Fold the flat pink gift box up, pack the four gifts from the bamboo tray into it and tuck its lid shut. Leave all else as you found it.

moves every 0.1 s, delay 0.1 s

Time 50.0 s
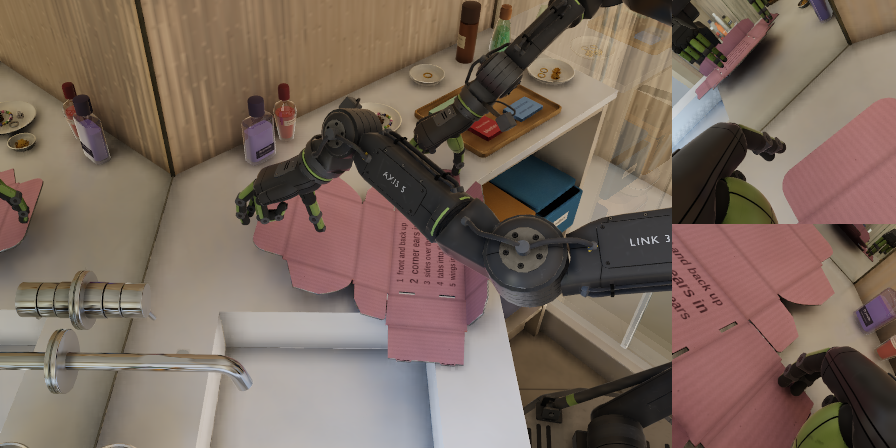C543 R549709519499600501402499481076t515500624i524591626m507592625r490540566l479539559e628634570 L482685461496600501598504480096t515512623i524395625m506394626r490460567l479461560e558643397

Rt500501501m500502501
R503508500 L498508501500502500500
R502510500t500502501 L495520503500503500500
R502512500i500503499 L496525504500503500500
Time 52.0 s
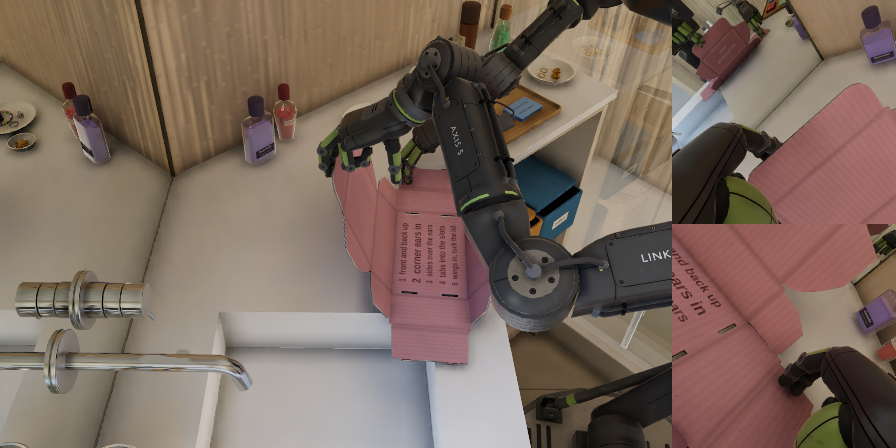C543 R548709519499600502402499481078t514498624i524592625m506590625r490541562l479540556e628634569 L518660462500600501597500476087t515500626i522397625m506400626r490459562l478460556e556640386

R505514501t502509501m500499501r500500497 L540492502498502497500
Rt502508501i500497501r500501498l500501498 L539494501498502497500t500499500i501502500m500501500e498493499
Rt502507501m500500501 L539495500499502497500t500497500m500502500e496484494
Rl501500500 L538498499t500496500i501501500m500503500e496482494
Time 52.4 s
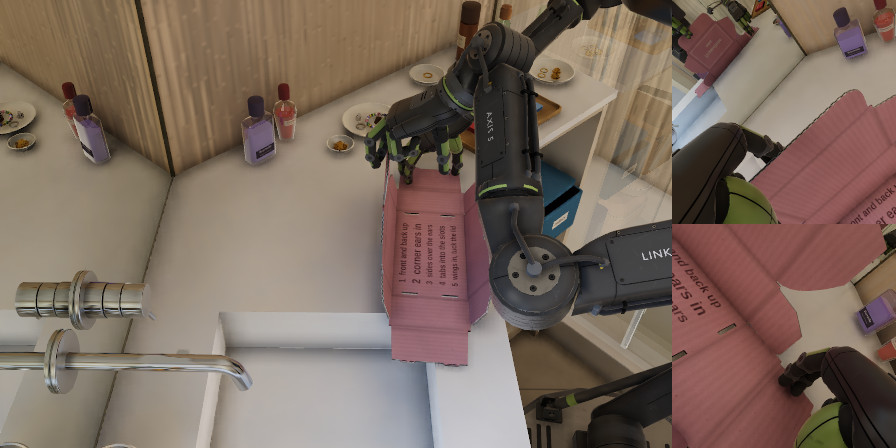C543 R548709519499600501402499481078t514498624i524592626m506590625r490542559l478541554e628634569 L535657462503600499596497473082t515499626i523403627m506401626r490459562l478460556e556637385

Rt502508501r499500501 L539502499499501497500t500495501i501500500m500503500r500500499e497483498
Rt502510501m500499500r499500500 L540506500499501496500t500495500i500501500m500504500l500500499e497482499
Ri500496500m500498500l500500499 L540510500499501497500t500494500i500501500e497478500
Rr500501498 L539515500499501497500t500495500m500503500r500499499e497476501
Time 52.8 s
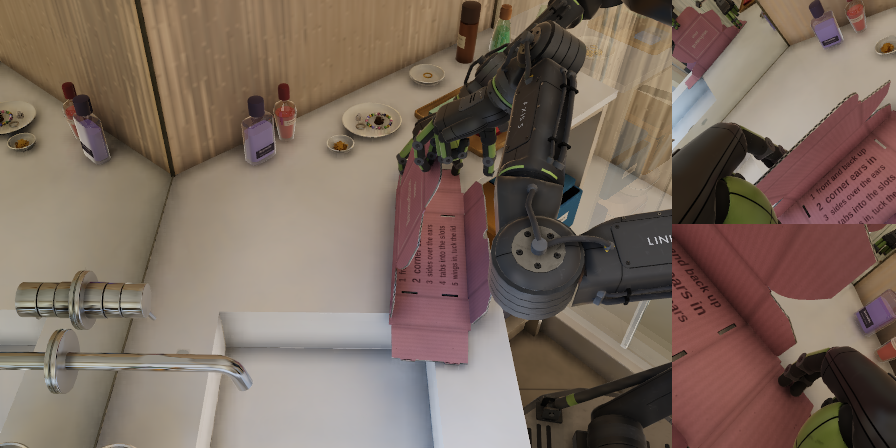C543 R548709519499600501402499481078t513498624i524592626m506590625r490542559l479540554e628634569 L553660462507600498596493473071t515492627i523408628m506405626r490459561l478460555e554629384

L538518500499500496500t500500499i501498499m500501500e497476503
Rt502509501m500499501 L536523500499500496500t500505499i501495498m500499500l501500500e499479509
Rt502508501i500497501 L534527501499500496500i501495498r500500501e499492511
Rt502507501m500500501r500499501 L531531500499500496500t500503500i501496498m500499500r500501501l501500501e500510512
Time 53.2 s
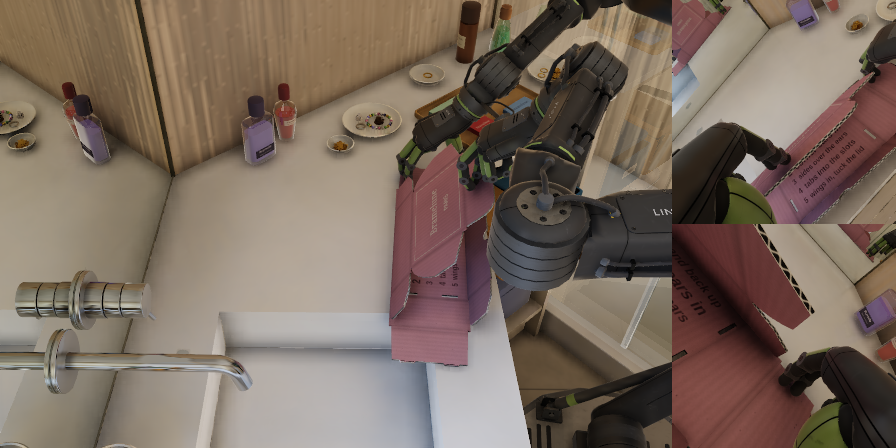C543 R548709519499600501402499481078t513498624i524592625m506590625r490542558l478541553e627634569 L570670461512599497595488473072t515494626i523409628m506405626r490458561l479460555e554621387

Rt502507501i500498501l500500501 L528534500499500496500t500501500i501497498r500501501e501521512
Ri500498500r500499502 L523532500t500499500i501497498m500501500
Rt502508501i500497500m500499500 L519530500499500498500t500498500i500497498
Rt502510501i500496500m500498500r500501500 L507511500500500499500t500497500i500498498m500502500
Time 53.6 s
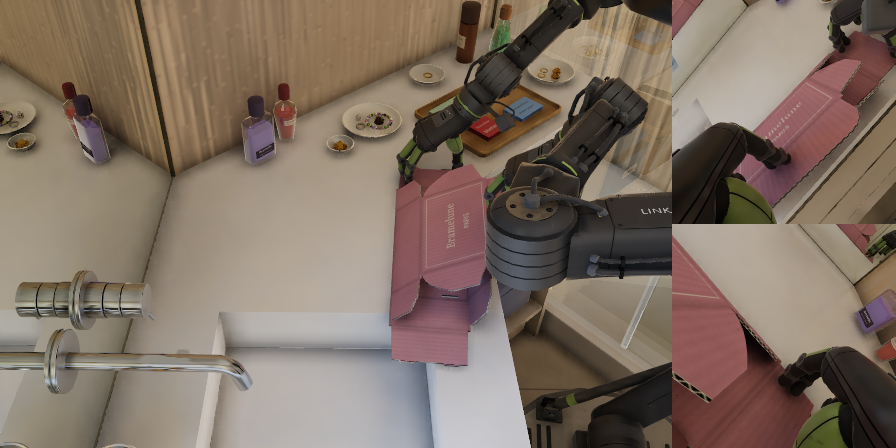C543 R548709519499600501402499481078t513498624i523593625m506590625r490541560l478540554e628634569 L581684461516599495595483473072t515494626i523409628m506406626r490459562l479460556e555630393

Rt502509501r500501499l501500499 L491486500t500496500
Rt502508501i500497501m500499501 L478469500500501501500t500495500i501501499m500502500r500500499l500500499
Rt502507501 L472463500501501502500t500494499i501503499m500504499
Rm500500501r500500501l500500501 L468464499501500503500t500493499i500505500m500505499r500499499
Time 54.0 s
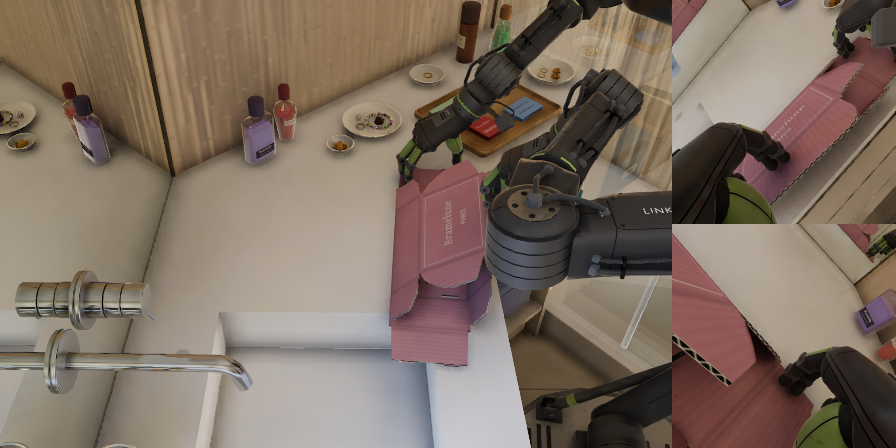C543 R548709519499600501402499481078t513498624i523593626m506590625r490542559l479540553e628634569 L573674461514599496595485472066t515489626i523408627m506408626r490459561l479460555e554624389

Ri500497500r500499501 L466468499501500503500t501492499i500507500m500507499l500500499e500476485
Rt502509501i500496500m500498500 L465473500501500503500t500495499i500507499m500506500r499499499
Rt502510501r500500499l500500499 L464477500501500503500t500499499i500505499
Rt502509501 L462481500501500503500t500503500i500502499r500500501l500500501
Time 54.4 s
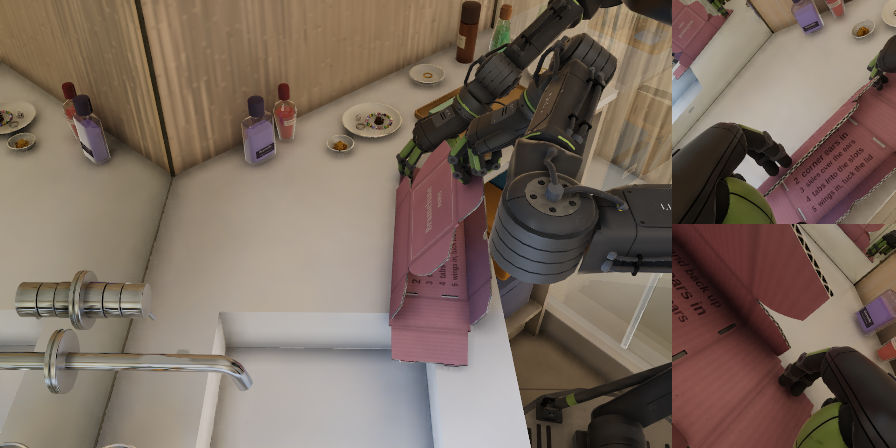C543 R548709519499600501402499481078t513498624i523592625m506590625r490541560l478540554e627634569 L557661462509600497596490472051t515482624i523416626m506416625r490458560l478460555e554616383

Rt502508501i500497501m500499501 L461485500501500503500t500506500r500500502l500500502
Rt502507501m500500501 L461490501501499503500t500513500i500493500m500493500r500499503l500500503
Rr500500501l501500501 L461493500501499503500t500506500i501500500m500499500r500500502l500500502
Ri500497500 L461497500501499503500t500512500i500492500m500491500r500500502l500500502
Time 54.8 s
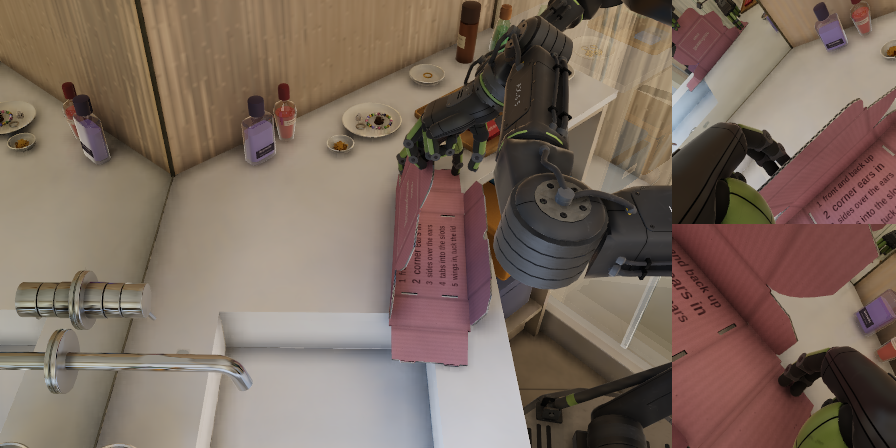C543 R548709519498600501402499481078t513498624i523592626m506590625r490542559l478540553e628634569 L540657462505600499596494473065t515492624i524412626m506412625r490458563l478460557e554614379

Rt502509501m500499500 L462500500t500503500i500499500m500499500e500500499
Rt502510501i500496500r500500499 L463503500501499502500t500510500i500491500m500491500r500500502
Rt502509501i500497500l500500499 L463504500501499503500t500503500i500498500m500498500r500501501
Rt502508501 L466507500t500508500i500493500m500493500r500501501l501501501
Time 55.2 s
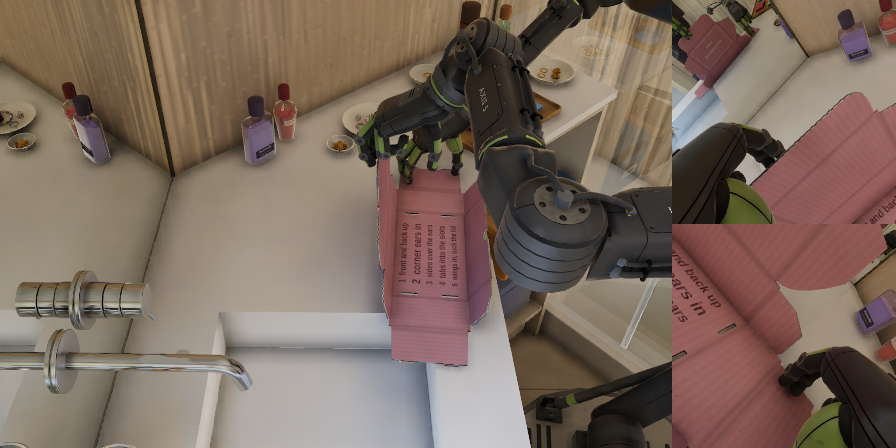C543 R548709519499600501402499481078t513498624i523592625m506590625r490542559l479540554e627633569 L523658462502600500597498474080t515500625i524406626m506406625r490459565l478460558e554615379

Rt502506501i500498501m500500501 L469506500501499502500r500501501
Rm500501501r500500501l500500501 L480504500m500496500
Rt502505501r500500502l500500502 L492502500t500501500
Ri500499500r500499503l500499503
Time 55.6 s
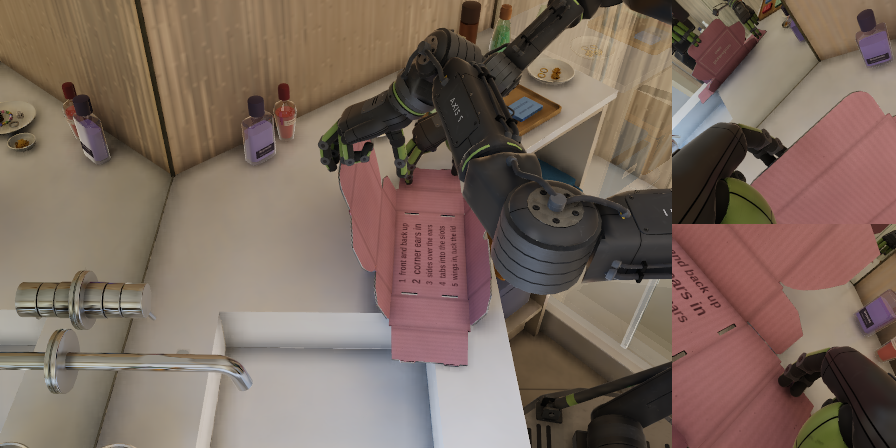C543 R548709519498600501402499481078t513498624i523592626m506590625r490542560l478540554e628633569 L514660462501600500597499475088t515505625i524402626m506402625r490460566l479461559e554617381

Rt502507501i500498500m500500501
Rt502509501i500497500m500499500r499500500l501500500 Li500499500m500499500
R504505501t502508501i500498500m500500501r499500500l501500500e499505499 L500489498e500491498
R503491500t502506500i500499500m500501500r500500502l501500502e500497501 L501476495501499500500t500498500i500502500m500502500
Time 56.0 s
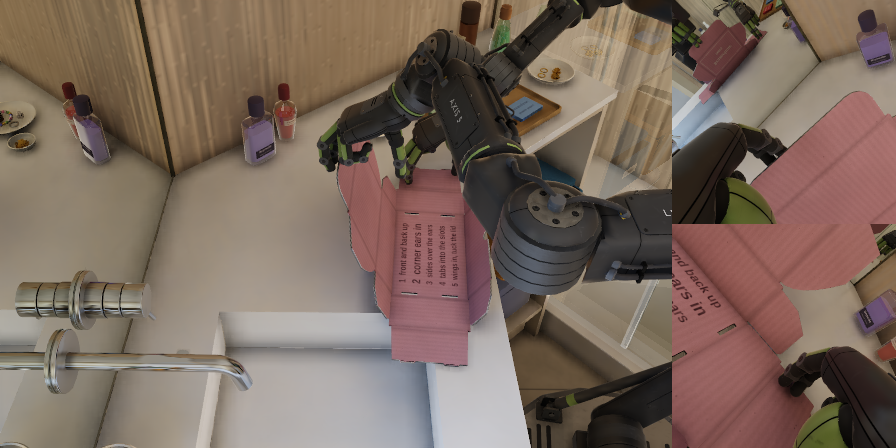C543 R549709519499600502402500481076t514501624i524593625m506591625r490541561l479540555e628634569 L514658462501600500597499475089t515505625i524401626m506401625r490460566l479461559e554616380

R501482490500496498500t501500500i500499500m500502501l500499503e497492501 L505478488504499500500t500496501i500502500
R499477475500491499500t500498500m500501500e488492497 L510489480507499500500t500499500i500501500m500501500
R499484463500487500500t500498500r500500502l500500502e480495493 L512500474508498500500t500496500i500501500m500502500
R499492457500484500500t500501500i500499500m500499500r500499503e476499490 L511503474508498500500t500485501i499507501m500508500r500500498l500500498
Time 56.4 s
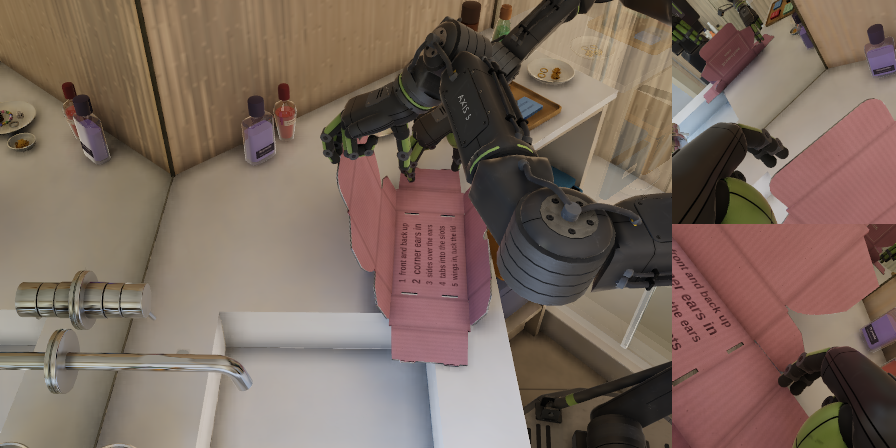C543 R548702510501600502405501469075t515502625i523592625m506592625r490541564l478539558e623631568 L517653455500600509597502477084t515502625i524403626m506403625r490460566l479461559e556615370

R499497457500483499500t500504500i500498500m500498500r500499502 L511504476508498499500t500497500i500504500m500505500r500500501l500500501
R498498458499484499500t500501500i500499500m500499500 L511504478508498499500t500499499i500503499m500505500r500500501l500500501
R498499459499484499500t500502500i500498500m500498500 L511505478507498500500t500503499i500501499m500503500
R499498458499483500500t500500499 L512506478507498500500t500499499i500504500m500505500
